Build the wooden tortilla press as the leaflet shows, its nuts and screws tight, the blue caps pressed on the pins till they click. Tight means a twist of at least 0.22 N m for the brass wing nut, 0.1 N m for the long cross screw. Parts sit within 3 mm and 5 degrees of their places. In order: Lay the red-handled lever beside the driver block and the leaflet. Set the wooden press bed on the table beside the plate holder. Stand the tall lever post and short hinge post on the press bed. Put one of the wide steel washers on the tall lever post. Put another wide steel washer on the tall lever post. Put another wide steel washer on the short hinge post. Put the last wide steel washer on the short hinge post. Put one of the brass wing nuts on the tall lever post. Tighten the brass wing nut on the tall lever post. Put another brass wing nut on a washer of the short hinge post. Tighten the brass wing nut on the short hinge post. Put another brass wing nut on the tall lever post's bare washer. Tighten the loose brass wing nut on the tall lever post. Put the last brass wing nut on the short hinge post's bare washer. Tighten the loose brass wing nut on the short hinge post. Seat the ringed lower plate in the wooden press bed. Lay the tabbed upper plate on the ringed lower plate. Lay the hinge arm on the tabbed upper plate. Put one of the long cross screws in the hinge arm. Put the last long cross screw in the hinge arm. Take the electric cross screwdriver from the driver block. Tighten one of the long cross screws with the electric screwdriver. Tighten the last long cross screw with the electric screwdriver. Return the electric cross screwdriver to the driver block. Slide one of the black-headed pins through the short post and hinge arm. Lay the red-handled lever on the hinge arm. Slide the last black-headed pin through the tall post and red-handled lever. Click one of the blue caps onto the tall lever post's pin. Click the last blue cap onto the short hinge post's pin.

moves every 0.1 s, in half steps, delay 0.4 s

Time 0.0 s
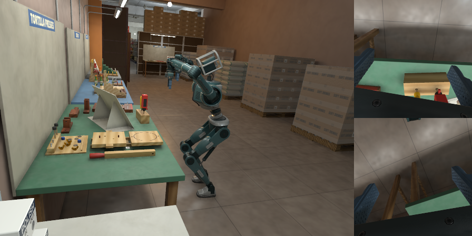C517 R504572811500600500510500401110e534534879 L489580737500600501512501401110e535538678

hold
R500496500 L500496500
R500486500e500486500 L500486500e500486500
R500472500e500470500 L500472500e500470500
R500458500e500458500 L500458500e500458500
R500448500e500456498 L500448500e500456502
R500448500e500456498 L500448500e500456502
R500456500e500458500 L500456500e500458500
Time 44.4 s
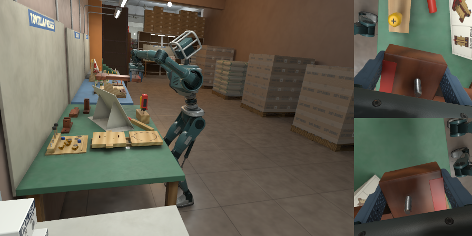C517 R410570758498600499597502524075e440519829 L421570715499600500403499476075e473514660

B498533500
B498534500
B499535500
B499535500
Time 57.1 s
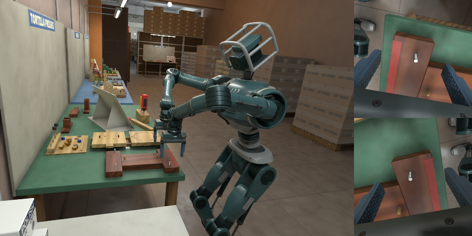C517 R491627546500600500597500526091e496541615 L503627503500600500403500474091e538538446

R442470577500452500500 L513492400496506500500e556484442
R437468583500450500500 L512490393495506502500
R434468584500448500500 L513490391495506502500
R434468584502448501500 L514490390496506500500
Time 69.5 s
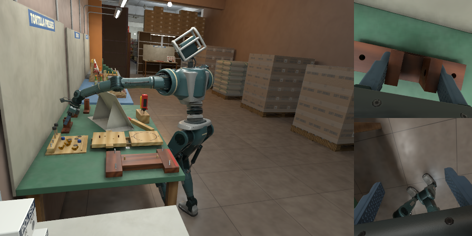C517 R495608812500600500595500530091e566540790 L318636621458590487470500595062e409559610

L500476500
hold
hold
hold
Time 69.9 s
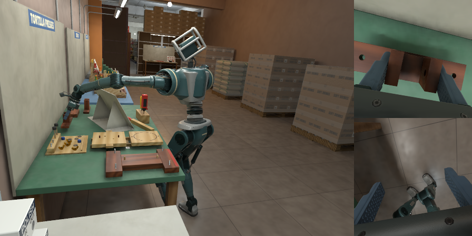C517 R495608812500600500595500530091e566540790 L318627621458590487470500595062e409555606

R511500515500500500495 L500486500
R520500528 L500468500
R525500534 L500442500
R523500532 L500424500
R514500521 L500416498e507464489
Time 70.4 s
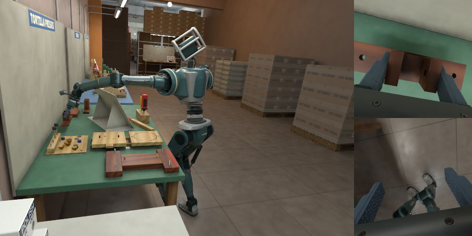C517 R495608812500600500595500530091e566540790 L318625621458590487470500595062e410553605

L502420500
R502500500 L500436500
L500460500
L500480500
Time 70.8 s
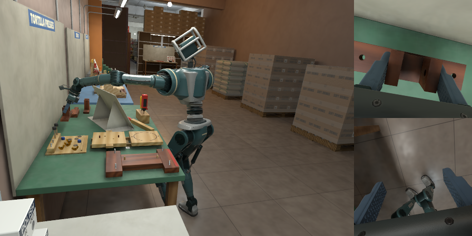C517 R500608819500600500595500530086e569541790 L318614621458590487470500595062e411549603

hold
hold
hold
B500500503
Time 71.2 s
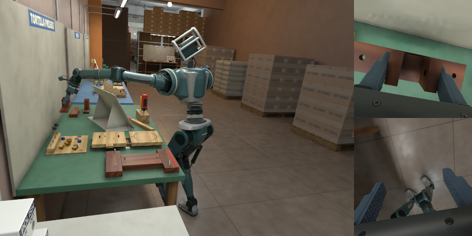C517 R501608820500600500595500530086e569541790 L318601621458590487470499595062e411544602

B500500514
B500500529
B500500543
B500500555
B500501565
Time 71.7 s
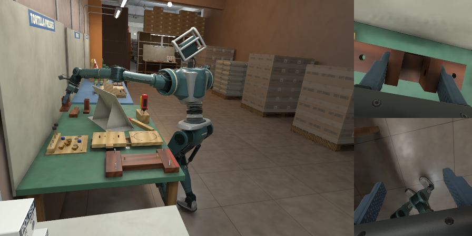C517 R500608820500600500595500530086e569541790 L319600621458590487470500595062e412544601

R500500500 B500501571
B500501574
B500500571
B500500568
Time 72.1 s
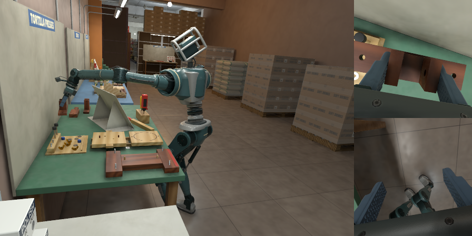C517 R482608815500600500591500541086e554541794 L325600596460590482459500591062e420544588

B500500561
B500500551
B499500537
L499498502498500499500 B499500522
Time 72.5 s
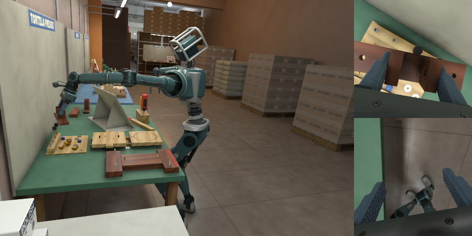C517 R450608801500600500580500560086e525541795 L344600553465590474440499580062e438544565

B501500510
B505498511
B511494523
B517490539
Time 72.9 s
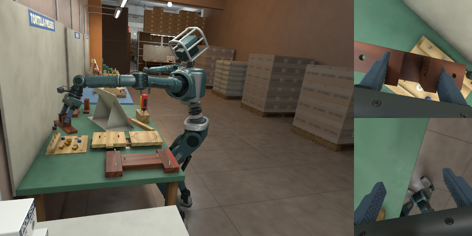C517 R430608787501600500570500571086e504541793 L363600526469590469429499570062e454544552

B523488552
B528486562
B531484568
B533483573
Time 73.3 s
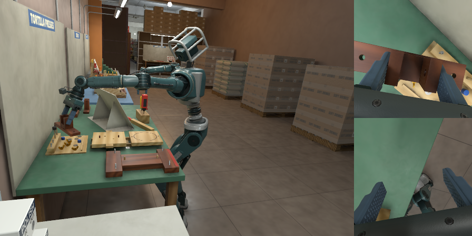C517 R423608783500600500567500574086e497541793 L368600519471590467425500567062e457544551

B532483572
B531484570
B528486563
B524488553
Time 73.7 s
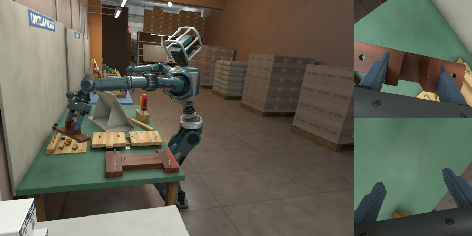C517 R393608770500600500552500585086e464541793 L385600501477590463415500552062e468544547

B518491540
B511494525
B504497511
hold
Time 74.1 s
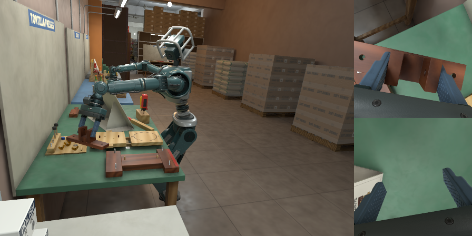C517 R362608749500600500534500594086e427541785 L410600483485590459406500534062e481544546

hold
hold
hold
hold
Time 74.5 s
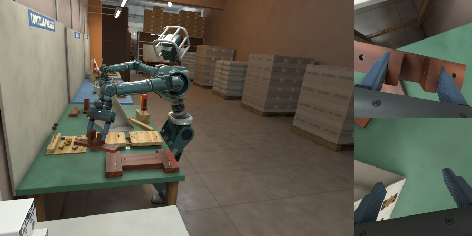C517 R350609738501600500526500597086e412541780 L420600477489590458403500526062e487544546

hold
E491500
E468500
E435500
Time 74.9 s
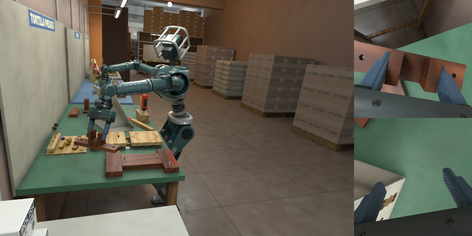C517 R351608738500600500526500597086e413541780 L421600478489590458403500526062e487544546

E403500
E380500
E374500
E385500
E412500
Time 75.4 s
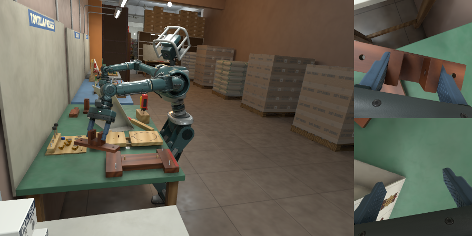C517 R351608738500600500526500597086e413541780 L420600478489590458403500526062e486544546

hold
hold
hold
hold
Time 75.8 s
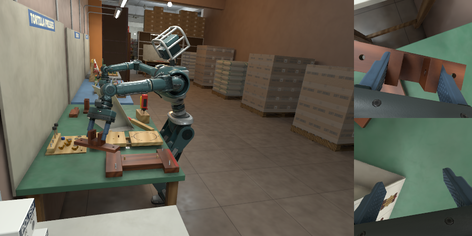C517 R351608738500600500526500597086e412541780 L420600478489590458403500526062e486544546

hold
hold
hold
R491502503498494508500 L497500516500504500500
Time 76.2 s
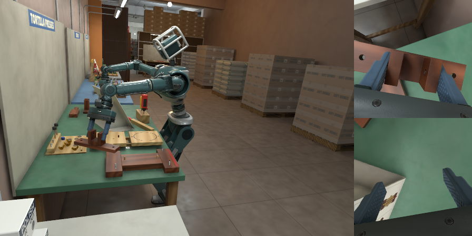C517 R351608738500600500526500597086e412541780 L420600478489590458403500526062e486544546

R477502506497488516500 L495502536501508498500
R460504509496478528500 L491506564502514499500
R445506511493470538500 L488508584504520499500
R433508514495464546500 L484512602504524499500
R426506516497462553500 L484512610502524499500
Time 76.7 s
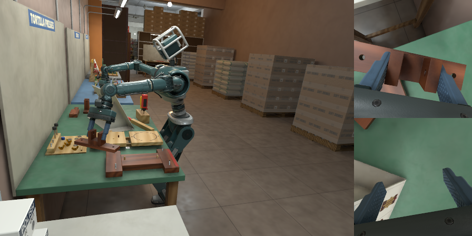C517 R349609739497600499523502597086e413541781 L420600480488590458404500528062e487544546

R423506515498464556500 L483512612502524499500
R428510512501466552500 L482512609505526497500
R433516507504474543500 L482512609505526497500e508496500
R443522504503482532500 L484512610502526499500e502494501
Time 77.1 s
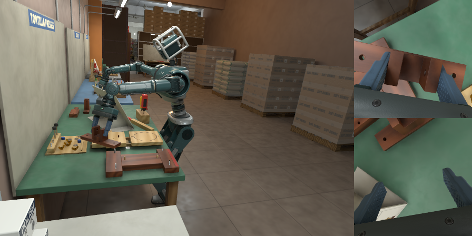C517 R337610741469595492498508600086e416544785 L417603499483591462409501542062e496544544

R456524500501490519500 L483512606502524501500e496496501
R473522498500496508500 L486512596502522501500e489496501
R488512497 L490510574502518499500
R496504499 L494506548502512501500
